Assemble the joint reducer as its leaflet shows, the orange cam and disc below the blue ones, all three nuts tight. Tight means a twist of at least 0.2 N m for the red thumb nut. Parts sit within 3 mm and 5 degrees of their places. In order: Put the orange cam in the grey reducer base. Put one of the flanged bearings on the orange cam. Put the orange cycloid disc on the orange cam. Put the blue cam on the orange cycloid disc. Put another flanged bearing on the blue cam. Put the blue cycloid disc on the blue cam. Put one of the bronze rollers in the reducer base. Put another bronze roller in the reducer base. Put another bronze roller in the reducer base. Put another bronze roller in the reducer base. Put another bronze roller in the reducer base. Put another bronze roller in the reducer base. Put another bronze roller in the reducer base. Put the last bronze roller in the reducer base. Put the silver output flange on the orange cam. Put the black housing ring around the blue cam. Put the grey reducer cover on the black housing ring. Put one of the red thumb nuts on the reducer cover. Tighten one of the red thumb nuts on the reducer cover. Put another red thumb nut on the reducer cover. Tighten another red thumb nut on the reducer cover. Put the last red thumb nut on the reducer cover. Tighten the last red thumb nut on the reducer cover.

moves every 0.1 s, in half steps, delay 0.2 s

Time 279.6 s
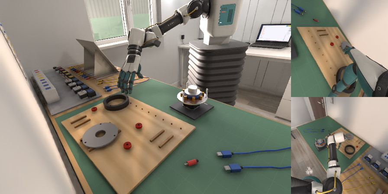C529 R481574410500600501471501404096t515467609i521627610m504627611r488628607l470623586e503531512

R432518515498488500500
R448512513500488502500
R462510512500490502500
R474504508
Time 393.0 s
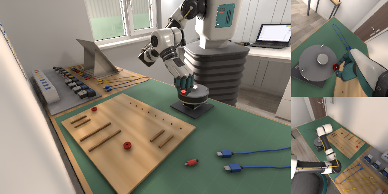C529 R534573389500600500545500411006t511532623i516562625m506544570r490540562l479539556e509561479

R506496498500588502500t509521493m500500497r500501497l500500498
R506496496502586500500
R508496496502586500500i503485494m500500497r500501498l500501498
R510498498502586500500t511522492i502487495r500501498
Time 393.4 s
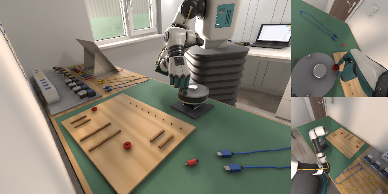C529 R534573389500600499485499401006t510531624i516560624m506544566r490541559l479540553e539578472

R512498498502586502500
R512496496502584502500t515520493m500501499l500501499
R512496494500586500500t509520494i503483494m500501499r499501499
R510496494500586500500
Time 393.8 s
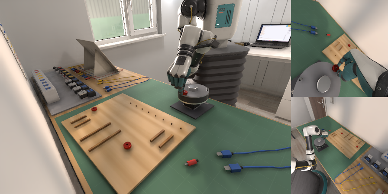C529 R534573389500600500431500427002t508535622i516558624m506544564r490542557l478541552e566579463

R508496494500572500500
R508496492500542500500t510517494i503482493r500501499
hold
Rt507506498i503484493
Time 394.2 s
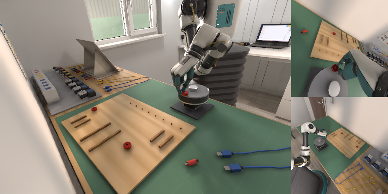C529 R534573389500600499403500475000t509550618i516555623m506545563r490543556l478542551e573575456

Ri503484493
hold
Ri503483493
R502498500500500500500
Rt507504499
Rt507505499i503483492
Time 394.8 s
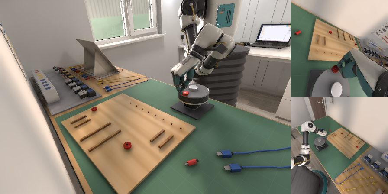C529 R534573389500600499403499476000t510552617i516555624m506545563r490543556l478542551e573575455

R508496500
Rt506506498
R512498498t503501500i497487494m500500501r500500501l500500501
R516498496502498498500t502488504i494499498m500499505r500497503l500500503
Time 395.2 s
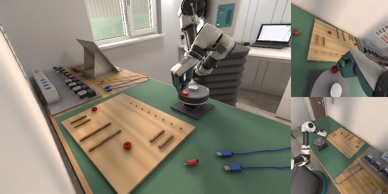C529 R533573389499600499403499476000t513553618i523552624m506545563r490543556l478542551e572575456

R516498496t502475506i493513501m500499506r500497506l501498506
Rt502471506i497516502m500499505r500499505l501498507
Rt503468506i498515502m500498505r500500504
Rt505467506m500498504r500500502l501499503
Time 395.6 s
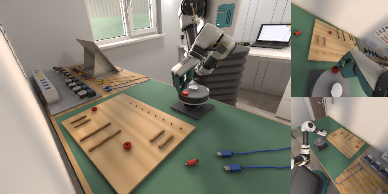C529 R534573389499600499403499476000t509547618i516563625m507544568r490540561l479540556e573575455

Rt509470505r500500502l500500501
Rt511481502m500500502r500500502l500500501
Rt503502501m500501501r500500502
Rt499510500i500499499m500501501r500500502
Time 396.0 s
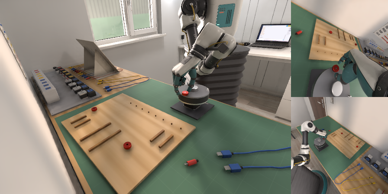C529 R535573388500600500403500476029t516512624i515571626m507542572r490540564l478539559e573575455

Rt497512500m500501501
R502496504
R500496504
R500496504
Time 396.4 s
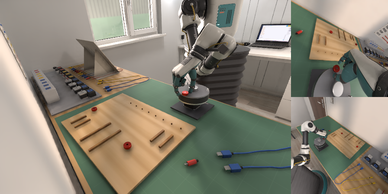C529 R535573388500600500403500476020t516522625i515570625m507543573r490540566l478539560e573575455

Rt499502500
hold
hold
R502496502500494500500i500502500
R502496502500484500500t500507499i500497500
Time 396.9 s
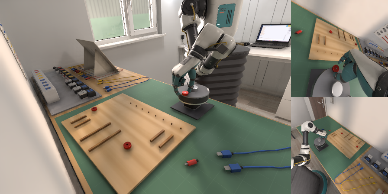C529 R534573389500600500403500476019t515523625i515570625m507543574r490540566l478539560e573575455

R500496502500464500500t501512497i501491498m500500498r500500497l501500498
R500498502500444500500t502517496i502485497m500500497l501500497
R500496502498426500500t500499500i499502501m500500501r500500501l501500500
R500496502498416500500t500496501r500500502l500500502
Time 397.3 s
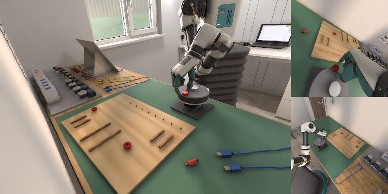C529 R535573389500600501411501454010t515527624i516562623m507543572r490540564l479539558e570577459

R500496500498414500500i498509502l500500502
R500496500498412500500i499503500r500500501
R502496500498412500500
R504496502500418500500t500501500
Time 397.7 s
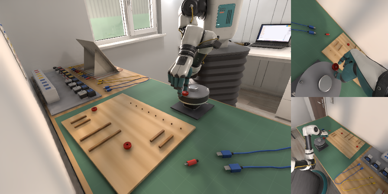C529 R534573389500600500459500409018t515524625i515570625m507543574r490540566l479539560e554579467

R506496504500446498500t500501500
R506496504500476498500
hold
hold
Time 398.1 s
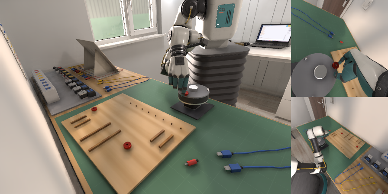C529 R534573389500600500490500400017t515524625i515570625m507543574r490540566l479539560e532576474

hold
hold
hold
hold
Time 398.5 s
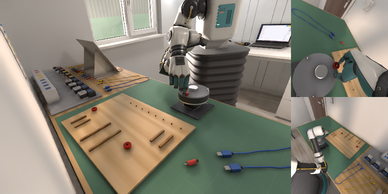C529 R534573389500600500490500400017t515524625i515570625m507543574r490540566l479539560e532575475

R504496498
R506498496
hold
hold
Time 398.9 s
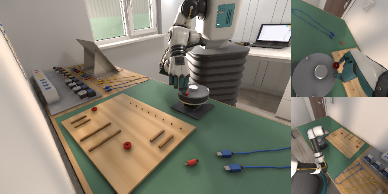C529 R535573389500600500490500400017t515524625i515570625m507543574r490540566l479539560e533576474

hold
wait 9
R510496496
R516496494
R514496494
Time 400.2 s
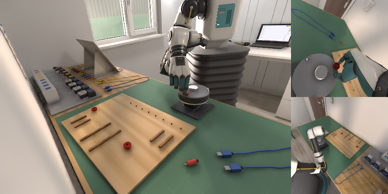C529 R535573388500600500490500400017t515524625i515570625m507543574r490540566l479539560e534576473

R508496498
hold
hold
Rt500506499i500495500
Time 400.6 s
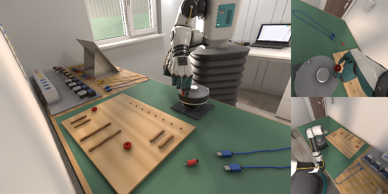C529 R537573388500600500490500400017t515524625i515570625m507543574r490540566l479539560e538577472

hold
Rt500506500
Rt500499500
Rt501509498i502490498m500500499r500500499l500500499
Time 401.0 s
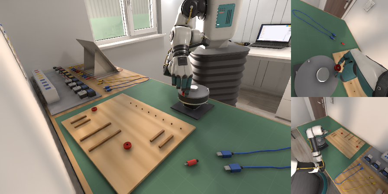C529 R537573388500600500490500400011t515529625i515566625m507543574r490540566l479539560e538577472

Rt502519493i503480493m500500497r500500497l500500497
Rt503527489i505473489
Rt503526490m500500497r500500497
R502496500500502500500t503527490i504474489m500500497r500500497l501501498
R504496500500512500500m500500497l501501498
R504496500500522500500t505526490m500500497r500500497l501501498
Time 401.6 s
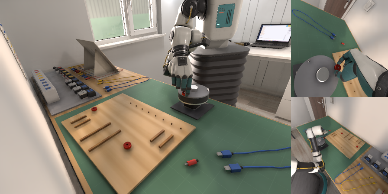C529 R536573388500600500490500401008t514531624i520564625m507543570r490540562l479540556e538577472

R502496502500528500500t506527490m500500497r500500497l500500498
R502496502500530502500
R502496502500530502500i504475490m500500497r500501497l500500498
R502496502500530500500
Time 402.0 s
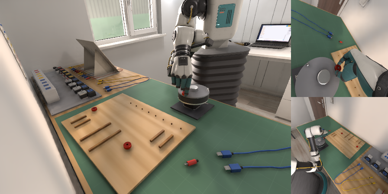C529 R537573388500600500472500404008t513530624i516564625m507543567r490540559l479540554e548579469

R502496502500530500500
R504496500500530500500t508527490i500474489m500501498r499501499l500501499
R504496500500530502500
R504496500500528502500t510527489i497474488m500501499r500501499l500501499
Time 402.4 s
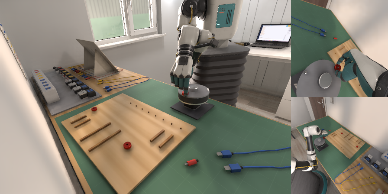C529 R536573388501600500455500411007t512531624i521563625m507543564r490541557l479540552e558579466

R504496498500518500500t512527489i492476488m500501499r500502499
Rt507524490i491481491
Ri498477490
R494496508t504526490i505475489
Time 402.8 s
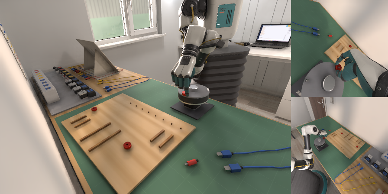C529 R538573387501600499442500419007t512531624i518562625m507545563r490543556l478542551e563579464

hold
Rt502526490i505475489
hold
R502496502500500500500t501526490i505474489
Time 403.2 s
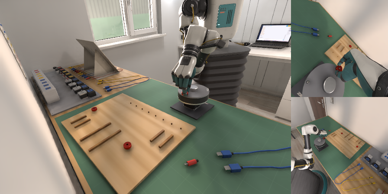C529 R537573387501600499442500419008t512530624i515562624m507545562r490543556l478542551e563579464

Rt500526490
hold
Rt500525490i505474488
Rt499524491i504476489
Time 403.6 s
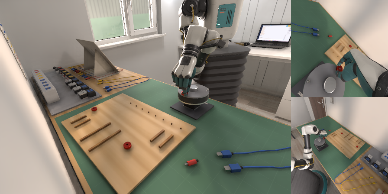C529 R538573387501600499442500419008t510531623i516561624m507545562r490543556l478542551e564579464

R496496506t500512497i502488496
R494496508500500502500t501500500i499501500
R494496508t501497500i497504500
Rt500496499i498505500
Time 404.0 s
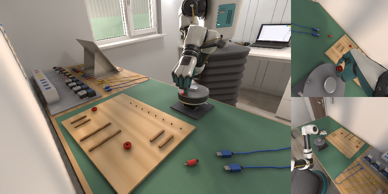C529 R537573387501600499441500419008t509530624i518560624m507545562r490543556l478542551e563579464

R498496506502498502500t501494500i499506500m500499503r500498502l500499502
Rt503495501i499506501m500498507r500499504l501498503
Rt504498501i499505501m500499509r500498507l501498505
Ri499501501m499499507l500499504
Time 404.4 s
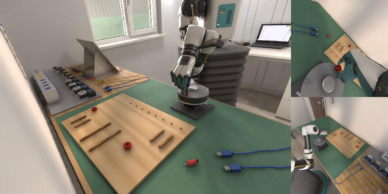C529 R536573388500600500442500419018t511524624i515569625m507544565r490542558l478541553e563579464

Rt502501500i500499500m499500505r500500504
Rr500500502l500500502
Rr500500502
Rm500501501r500500502l501500502
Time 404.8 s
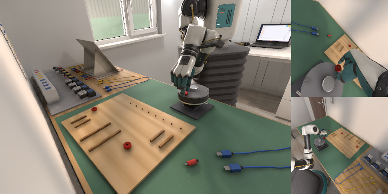C529 R537573388500600500442500419018t514524624i515570626m506543573r490541563l478540557e563579464

Rr500500502
Rr500499501
Rr500499501l500500501
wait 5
R500498502
R498498504
hold
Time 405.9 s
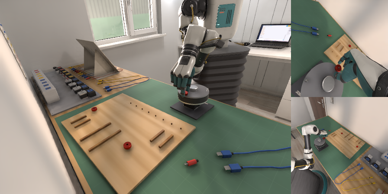C529 R536573388500600500442500419018t514524624i515570626m506544574r490540566l478539560e563579464

R500496502
hold
hold
hold
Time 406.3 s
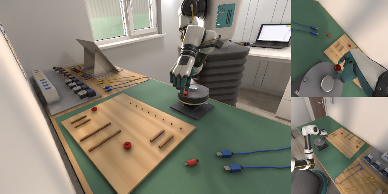C529 R536573388500600500442500419018t514524624i515570626m506544574r490540566l478539560e562579464

Rt501504500i500494500
hold
Ri500494500
Rt500503501i500494500
Rt500503500i500499499
Rt500501500i500496499
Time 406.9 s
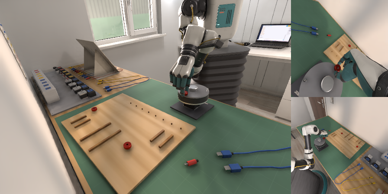C529 R536573388500600500442500419012t515528625i515565626m506544574r490540566l478539560e562579464

Rt501510497i502487496m500500499r500500498l501500499
Rt502521493i504476492m500500497r500500497l501500497
Rt502527490i505471488
Rm500500497r500500497
Rt502527490i504471488m500500497r500500497l500500498
Rm500500497l500500498
R504496502500508500500m500500497r500500497l500501498
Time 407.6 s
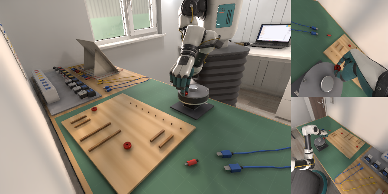C529 R536573388500600500442500419009t515529624i517563626m506544570r490540562l479540556e562579464

R504496502500520500500m500500497r500500497l501501498
R504496502500528500500
R504496502500530500500t504527490i503471487m500500497r500501498l500501498
R504498502500532500500
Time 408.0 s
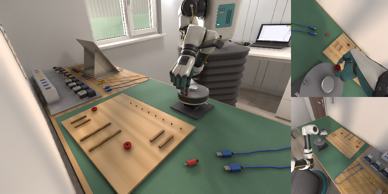C529 R536573388500600500433500426009t514530624i518563626m506544566r490540559l479540554e566579463

R502496502500532500500
R502496504500532500500t508527490m500501498r499501498l500501498
R502496504500534502500
R502496504500534502500t511527490r500501499
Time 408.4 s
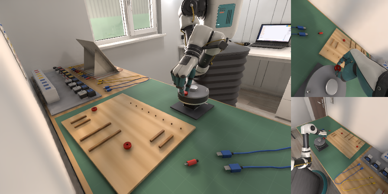C529 R536573388500600499418500442009t510530624i517563626m506544564r490541557l478542552e571577460

R502496504502534500500
R502496504502526500500t513527490r500502500
R502496504500514500500
R502496506500506500500t514527489
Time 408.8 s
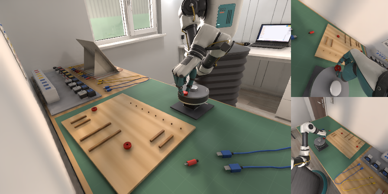C529 R536573387500600500408500461009t509530624i517562626m506545563r490542556l478542551e574576457

Rt515527489
hold
R502496504
R502496502500500500500t515527489i503472488
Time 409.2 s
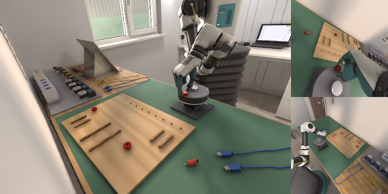C529 R536573388500600499407500462009t510530624i517563626m506545563r490543556l478542551e574575457

hold
hold
hold
Rt514528489
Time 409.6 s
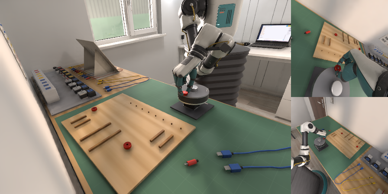C529 R536573388500600499408500462009t512529624i517563626m506545563r490543556l478542551e574576457

Rt508516496i501484495
R504496504t500502500i500498500
R504496504502502500500t500498500i500502500
Rt500496500i500503500
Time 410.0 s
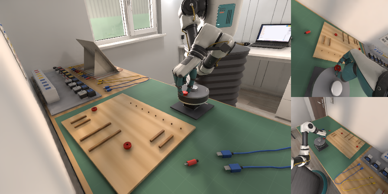C529 R536573388500600499408500462010t512529624i517563626m506545563r490543556l478542551e574575457

Rt501493500i500506499m500499502r500499502l500499501
Rt502495500i499505499m500499506r500498503l500498504
Rt502498500i498504499r500497505l501497504
Ri499501500m500500506r500499506l501498505
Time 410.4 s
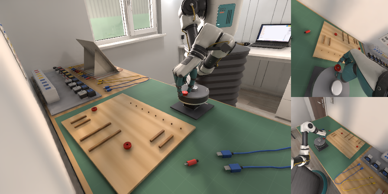C529 R536573388500600500407500463019t513523624i517569626m506544565r490542558l478541552e574575457

Rt501501500i499499500m500500506l500500503
R502494502t501497500i500502500m500500502r500500504l500500503
R500476500500494500500m500500502
R494458496500486500500m500500502l500500502
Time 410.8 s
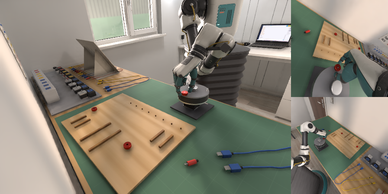C529 R536573388500600500407500463019t514523624i515571625m506544572r490541563l478539557e574575457

R472452479500480500500m500500502r500500501
R449458463500476500500
R427474446500470500500m500500501l501500501
R417492438500468500500
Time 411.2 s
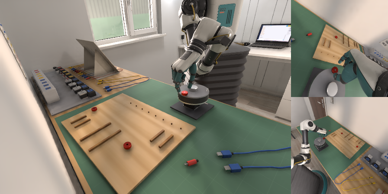C529 R532566385500600500412500453023t515520624i515573625m506544574r490540566l478539559e564573450

R414508434498468500500
R414514434498466500500
R416520434498466500500
R418524436498466500500
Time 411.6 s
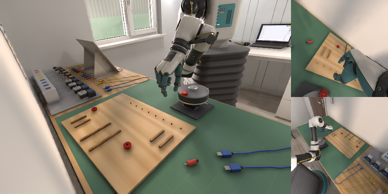C529 R513566370500600501427501432023t515520624i515573625m506543574r490540566l479539559e541567448

R418528436496466500500
R419530438496468500500
R423528442496470500500
R433526448498474502500
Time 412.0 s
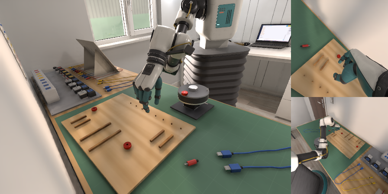C529 R495572356501600501445501417024t515520624i515573625m506544574r490540566l479539559e527559446

R443524455498476502500
R453520463498480502500
R463516471496484502500
R472512479498488502500
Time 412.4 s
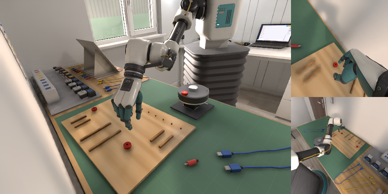C529 R484577347501600501458501409024t515520624i515573625m506544574r490540566l479539559e524550439

R486506488
R496500496498498500500
hold
hold
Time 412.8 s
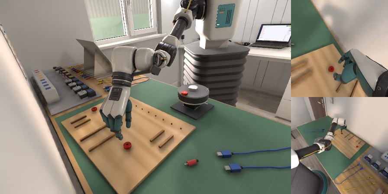C529 R478580343500600501465501406024t515520624i515573625m506544574r490540566l479539559e524545435

hold
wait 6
R502494504
hold
hold
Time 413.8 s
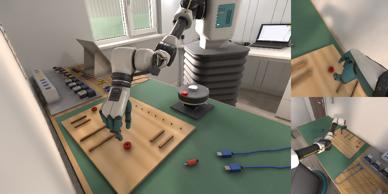C529 R478580343500600500465500406024t515520624i515573625m506544574r490540566l479539559e523545436

hold
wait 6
R504514502
R504534500500498502500
R504544500
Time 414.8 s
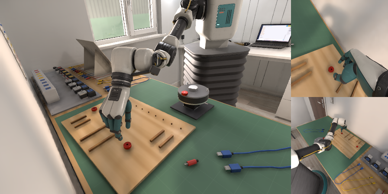C529 R478582343500600500465500406024t515520624i515573625m506544574r490540566l479539559e523545436

R504536500
R504530502500500500500
R504526502
R502520502
